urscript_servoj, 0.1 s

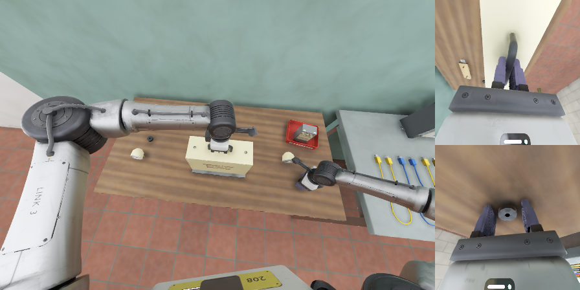R joints 43 80 -90 115 58 -53 3, 298 -436 15, 0 0 -100, 68 -74 0, 50. L joints 91 12 -98 104 89 -82 -10, 430 -41 251, 0 0 -100, -98 22 0, 11. Torso joints 372. Base. Head -7 66. Camera 219 -7 738, 41 -5 -91, -11 -99 0
servoj([0.7480, 1.3912, -1.5787, 2.0010, 1.0160, -0.9204, 0.0582]) # right
rq_move(119) # right
servoj([1.5855, 0.2100, -1.7174, 1.8238, 1.5483, -1.4291, -0.1785]) # left
rq_move(225) # left
set_torso([0.372])
set_base([0.000, 0.000, 0.0000])
set_head([-0.1152, 1.1506])

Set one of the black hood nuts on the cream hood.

servoj([0.7499, 1.3927, -1.5776, 2.0017, 1.0179, -0.9219, 0.0567]) # right
servoj([1.5846, 0.2079, -1.7219, 1.8182, 1.5460, -1.4252, -0.1815]) # left
rq_move(255) # left
set_base([0.000, 0.000, -0.0003])
